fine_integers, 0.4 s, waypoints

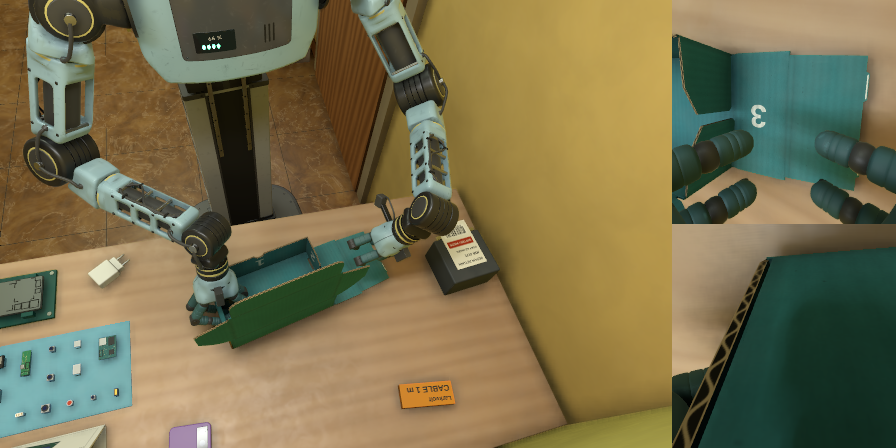R 449 -169 17, 40 -10 -91, 4 99 -10, 5, tips 19 -10 108, 19 11 106, -19 13 106, -19 -8 108. L 438 158 80, -22 -37 -91, -9 93 -35, 35, tips 19 25 110, 19 -26 110, -19 -25 110, -19 25 110. Base. Camera 767 -147 915, -43 28 -86, 39 92 11
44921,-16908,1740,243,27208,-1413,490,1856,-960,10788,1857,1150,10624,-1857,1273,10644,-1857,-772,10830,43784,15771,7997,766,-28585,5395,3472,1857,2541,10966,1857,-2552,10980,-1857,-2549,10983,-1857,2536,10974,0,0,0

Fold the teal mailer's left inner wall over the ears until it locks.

45462,-16865,3224,64,29529,-1502,0,1856,-549,10452,1857,756,10353,-1857,712,10294,-1857,70,10179,43732,19819,4578,1418,-26617,7592,3430,1857,2658,10958,1857,-2613,10941,-1857,-2597,10963,-1857,2563,11033,10,8,1
